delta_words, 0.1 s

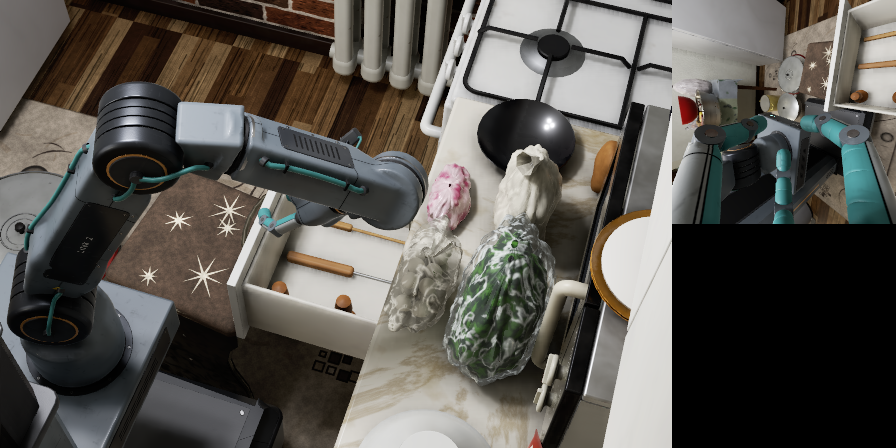R -96 1246 856, -62 66 43, 38 73 -57, 45, tips 0 -30 146, 26 15 147, -26 15 147. Camera 1703, -1 84 54, 100 1 0

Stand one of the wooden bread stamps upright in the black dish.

R left 6 down 27 away 21 tipnear 11 tipleft 5 open 1i500500500m500500500
